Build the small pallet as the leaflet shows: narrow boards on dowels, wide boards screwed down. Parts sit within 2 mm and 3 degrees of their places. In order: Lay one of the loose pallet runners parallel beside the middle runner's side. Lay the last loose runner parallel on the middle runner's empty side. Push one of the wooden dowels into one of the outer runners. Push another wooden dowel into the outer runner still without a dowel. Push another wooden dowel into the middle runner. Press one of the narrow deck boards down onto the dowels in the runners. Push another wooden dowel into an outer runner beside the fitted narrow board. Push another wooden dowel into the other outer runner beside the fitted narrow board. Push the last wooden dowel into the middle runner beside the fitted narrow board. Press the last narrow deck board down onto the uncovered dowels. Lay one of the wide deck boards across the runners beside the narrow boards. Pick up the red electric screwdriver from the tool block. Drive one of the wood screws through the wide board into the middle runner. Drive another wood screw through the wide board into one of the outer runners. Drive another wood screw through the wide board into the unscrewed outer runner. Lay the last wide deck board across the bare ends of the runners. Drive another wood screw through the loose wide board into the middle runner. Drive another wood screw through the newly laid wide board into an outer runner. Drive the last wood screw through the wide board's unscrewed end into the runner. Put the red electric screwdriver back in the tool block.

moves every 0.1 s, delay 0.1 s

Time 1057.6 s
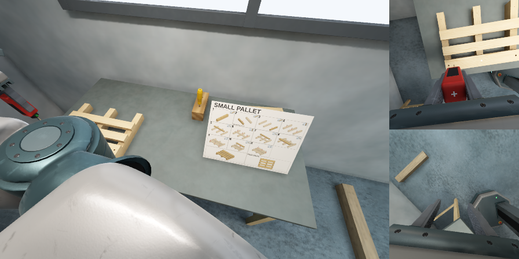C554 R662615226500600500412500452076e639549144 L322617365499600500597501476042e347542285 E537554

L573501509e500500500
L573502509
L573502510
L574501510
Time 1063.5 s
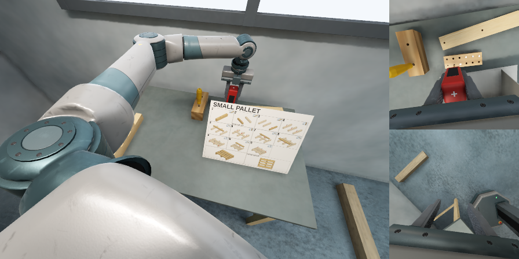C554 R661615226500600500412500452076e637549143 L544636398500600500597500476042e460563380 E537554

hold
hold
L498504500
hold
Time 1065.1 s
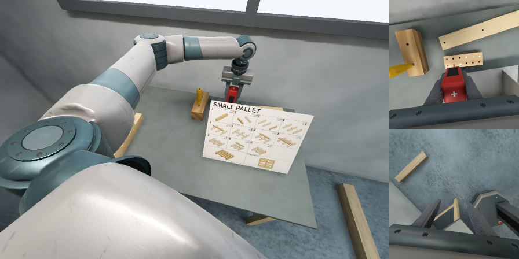C554 R661615226500600500412500452076e638549144 L544637398500600500597500476042e461564380 E537554

hold
hold
hold
hold
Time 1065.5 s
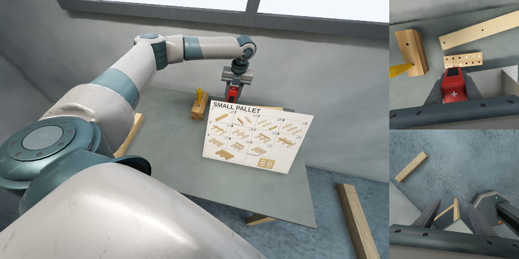C554 R661615226500600500412500452076e638549144 L544637398500600500597500476042e461564380 E537554

hold
hold
hold
hold
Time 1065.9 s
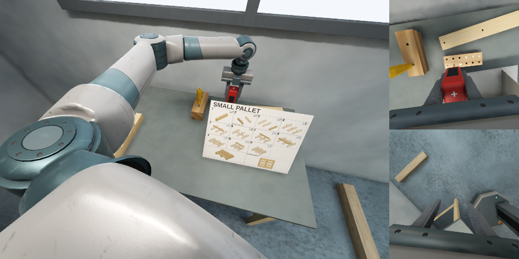C554 R661615226500600500412500452076e638549144 L544637398500600500597500476042e460564380 E537554

hold
hold
hold
L498489499
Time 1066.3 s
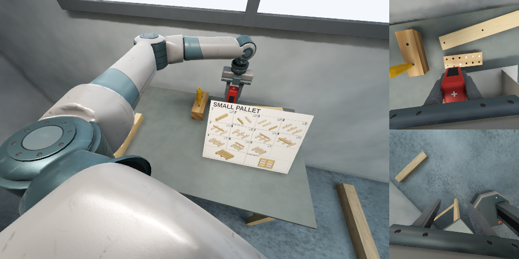C554 R661615226500600500412500452076e638549144 L544637398500600500597500476042e460564380 E537554

L498474500
L499456500
L499446500e501474502
L498448499e503472502
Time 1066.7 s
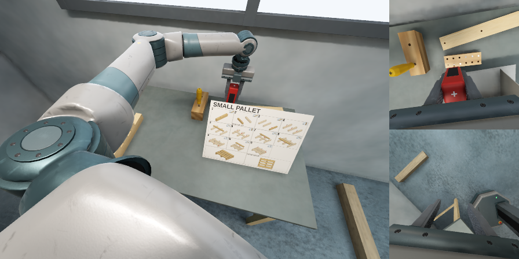C554 R661615226500600500412500452076e638549143 L543633398500600500597500476042e460561380 E537554

L498454499
L499469499
hold
L499493500
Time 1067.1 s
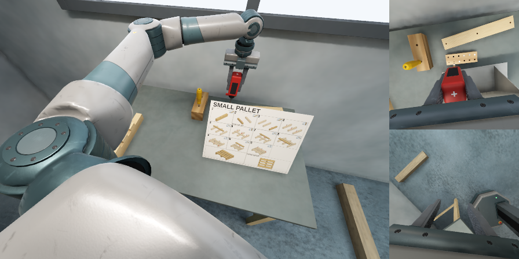C554 R661615226500600500412500452076e638549143 L543616398500600500597500476042e460553381 E537554

hold
hold
hold
L479498497
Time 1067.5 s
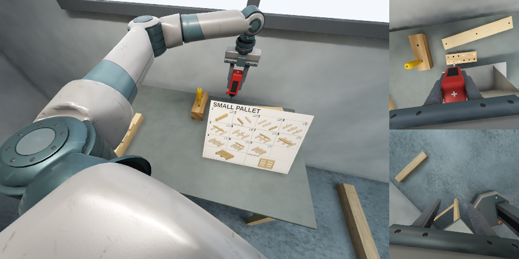C554 R661615226500600500412500452076e638549143 L544615398500600500597500476042e460553381 E537554

L459498494
L439499491
L429499489
L425499488
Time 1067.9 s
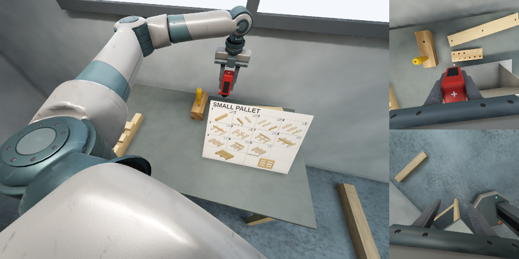C554 R661615226500600500412500452076e637549143 L534615396500600501597500476042e449553381 E537554

L424499488
L425499488e430496485
L425498488
L424498487
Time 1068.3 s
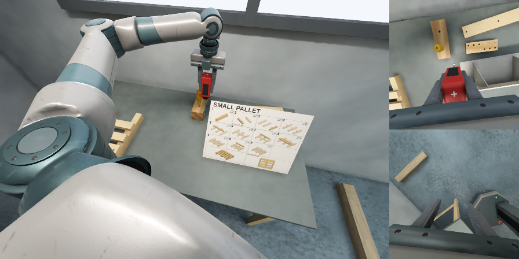C554 R661615226500600500412500452076e638549143 L508615393500600501597500476042e426554378 E537554

L424499487
L424499487
L425499488
L425498488
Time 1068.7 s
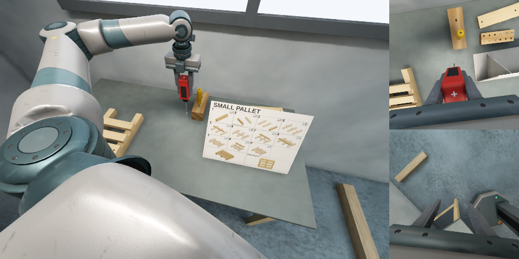C554 R661615226500600500412500452076e638549143 L487616389501600500597500476042e403553369 E537554

L425498488
L425498488
L425499487
L425499487
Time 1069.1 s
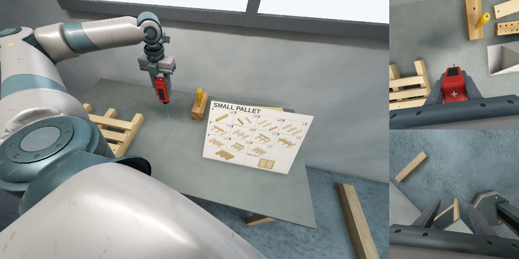C554 R661615226500600500412500452076e638549144 L460616385500600500597500476042e383551356 E537554

L425498488
L425498488
L426498488e459491442
L426498488e464494442
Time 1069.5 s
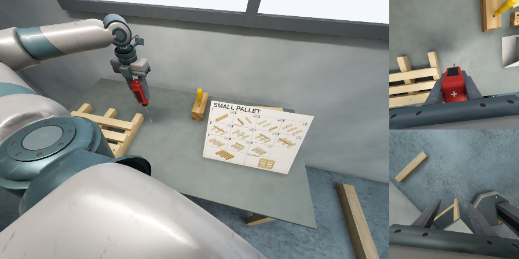C554 R662615226500600500412500452076e638549144 L436616382501600500597499476042e366548338 E537554

L426498488
L425498487
L425499487
L425498487e481495448
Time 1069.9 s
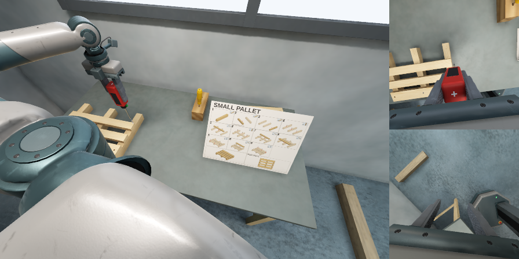C554 R662615226500600500412500452076e639549144 L412616378501600500597499476042e355546318 E537554

L426498487e484496450
L426498488e487497454
L426498488e489498456
L425498488e492497462
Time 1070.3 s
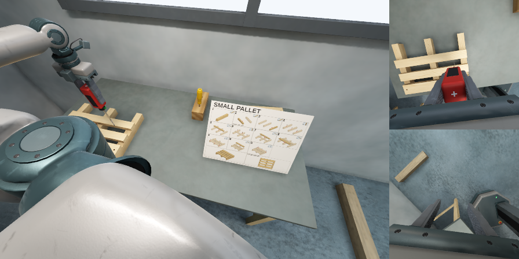C554 R662615226500600500412500452076e639549144 L391615375501600500597499476042e349544302 E537554

L425499487e494497466
L425499487e495498468
L425498487e496501473
L425498487
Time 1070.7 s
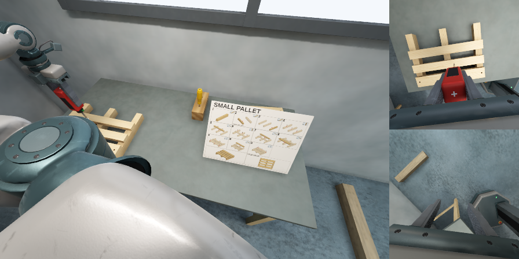C554 R662615226500600500412500452076e639549144 L364616371501600500597499476042e347543290 E537554

L426498488
L426499487
L426498488
L426498488
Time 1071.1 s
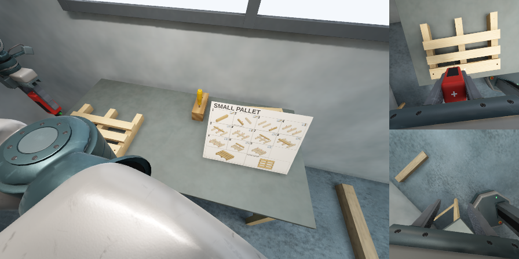C554 R662616226500600500412500452076e639549145 L340617368501600500597499476042e346545284 E537554

L427498488
L432498489e501506508
L441498490e501505512
L461498494
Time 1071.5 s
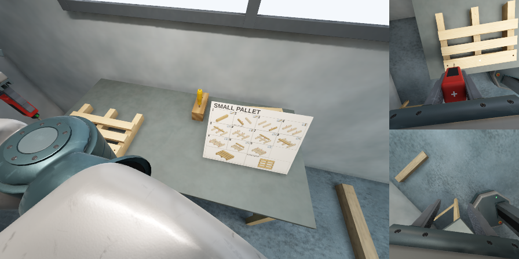C554 R662616226500600500412500452076e639549145 L317617364501600500597499476042e346545284 E537554

L480497497
hold
hold
hold
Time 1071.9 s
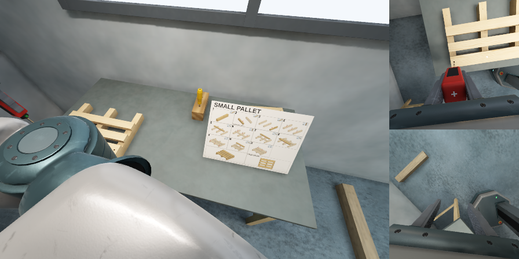C554 R662615226500600500412500452076e639549144 L309616363500600500597500476042e347545287 E537554

hold
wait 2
L502498499
hold
hold
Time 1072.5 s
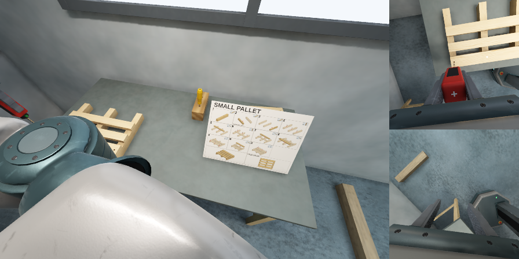C554 R662615226500600500412500452076e639549144 L310616363500600500597500476042e347545287 E537554

L501498498
hold
hold
hold
L500507500
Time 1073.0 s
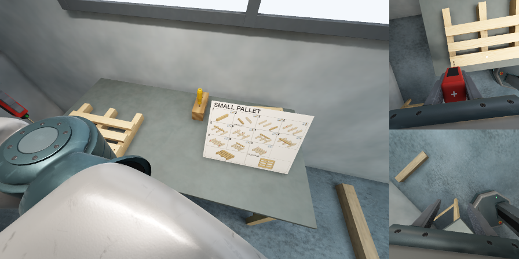C554 R662615226500600500412500452076e639549145 L310616363500600500597500476042e346545287 E537554

L500516501
L500521501
L500521501
L500518500
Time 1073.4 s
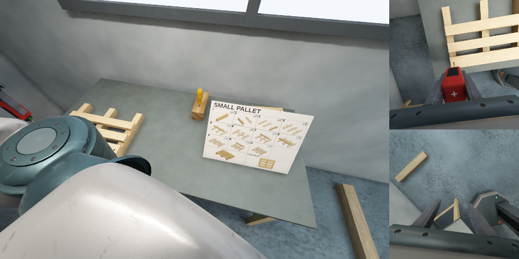C554 R662615226500600500412500452076e639549145 L310620363500600500597500476042e346547287 E537554

L500516500
L501513500
L501511499
L501509499
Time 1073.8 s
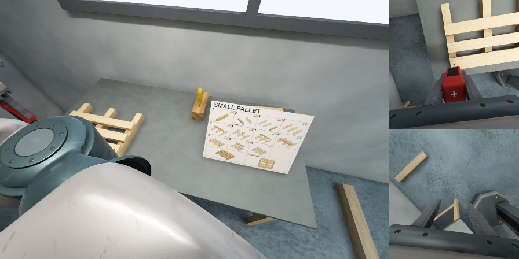C554 R662615226500600500412500452076e639549144 L310626364500600500597500476042e347549288 E537554

L500508499
L500508499
hold
hold
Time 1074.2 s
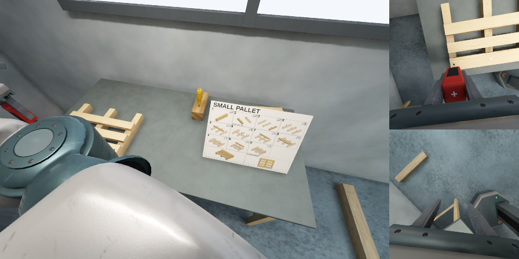C554 R662615227500600500412500452076e638549145 L309628364499600500597501476042e346550289 E537554

hold
L499509499
L499510499
hold
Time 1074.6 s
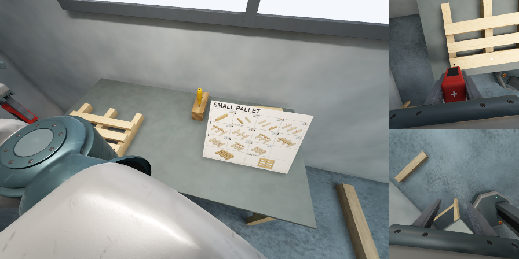C554 R662615227500600500412500452076e638549145 L309628364499600501597501476042e346550288 E537554

L499510499
L499510500
L499510500
L499510500
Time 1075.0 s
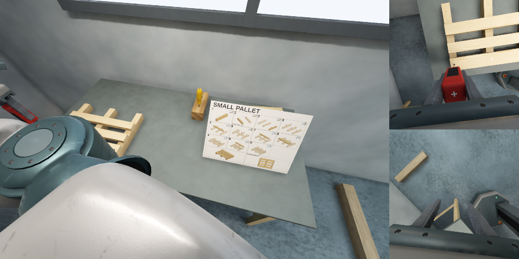C554 R662615227500600500412500452076e638549145 L309628364499600501597501477042e346550288 E537554

L500510499
L500510499
L499510499
L499510499
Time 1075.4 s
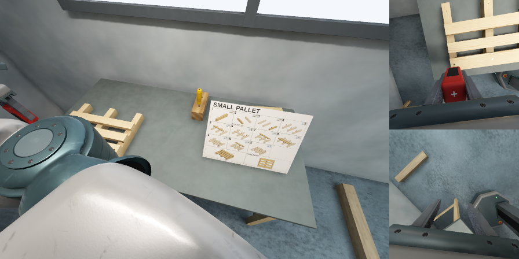C554 R662615227500600500412500452076e638549145 L309629364499600501597501477042e346551288 E537554

L499510500
L499510500
L499510500
L499510499
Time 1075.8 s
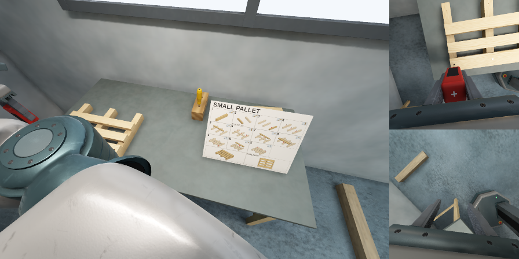C554 R662615227500600500412500452076e638549145 L309629364499600501597501477042e346551289 E537554

L500510499
L500510499
L499511499
hold
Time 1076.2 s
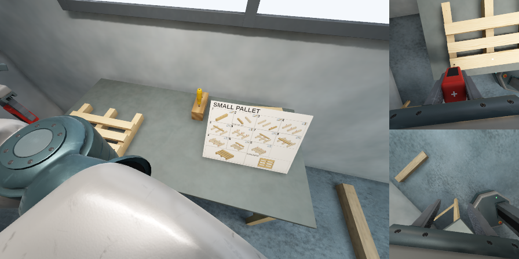C554 R662615227500600500412500452076e638549145 L309630364499600501597501477042e346551288 E537554

hold
L499511500
hold
hold
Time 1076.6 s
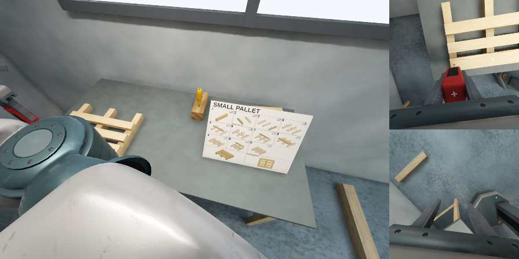C554 R662615227500600500412500452076e638549145 L309630364499600501597501477042e346551289 E537554

L500511499
hold
L499511499
hold
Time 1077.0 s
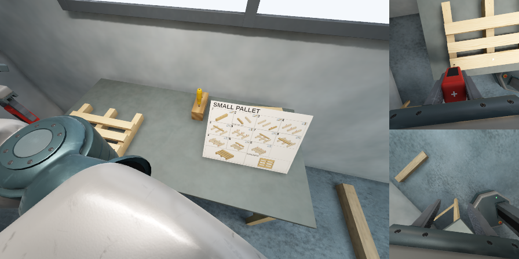C554 R662615227500600500412500452076e638549145 L309630364499600501597501477042e346551289 E537554

L499511500
hold
L499511500
L499511499
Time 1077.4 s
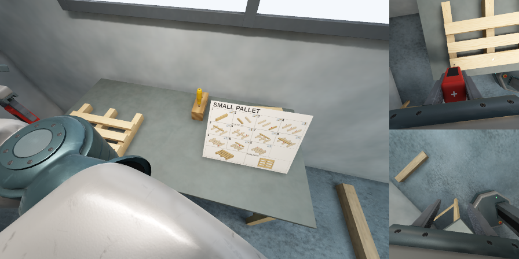C554 R662615227500600500412500452076e638549145 L309631364499600501597501477042e346551289 E537554

L499511499
hold
L499511499
hold
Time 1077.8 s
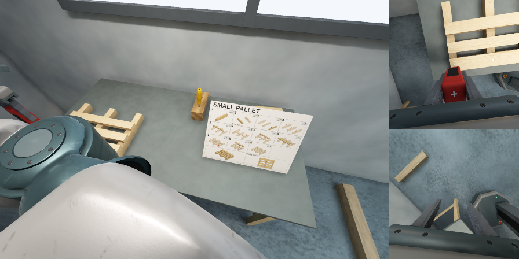C554 R662615227500600500412500452076e638549145 L309631364499600501597501477042e346552289 E537554

L499512500
hold
hold
L499512499
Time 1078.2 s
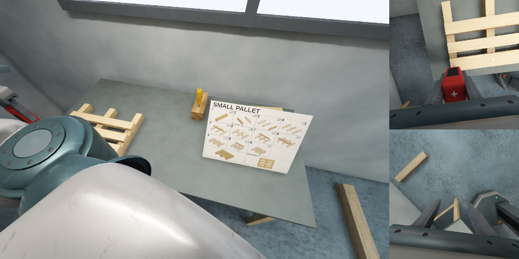C554 R661615227500600500412500452076e638549145 L309631364499600501597501477042e346552289 E537554

L499512499
hold
L499512499
hold
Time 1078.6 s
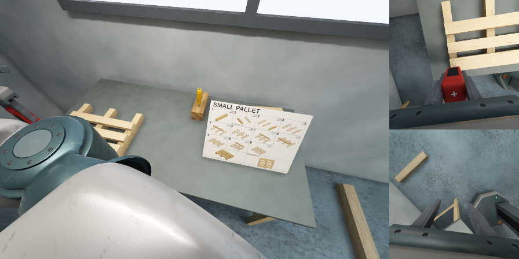C554 R661615227500600500412500452076e638549145 L309631364499600501597501477042e345552289 E537554

L499512500
hold
hold
L499512499
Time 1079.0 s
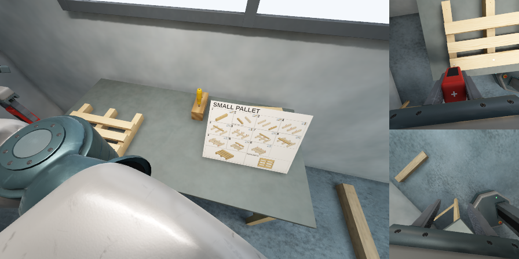C554 R661615227500600500412500452076e638549145 L309632364499600501597501478042e346552289 E537554

hold
L499511499
L502500500
L507485500
